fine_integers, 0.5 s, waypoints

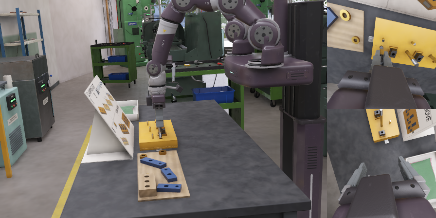R 411 -338 202, 7 48 -87, 100 -3 6, 94. L 441 62 96, 0 0 -100, 4 -100 0, 11. Base. Camera 445 1486 506, -2 -97 -24, -100 3 -6
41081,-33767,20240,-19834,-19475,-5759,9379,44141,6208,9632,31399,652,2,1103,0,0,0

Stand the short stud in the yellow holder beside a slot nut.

41096,-33718,20249,-19834,-19517,-5844,9400,43967,6260,9459,31411,768,-58,724,-18,-1,0
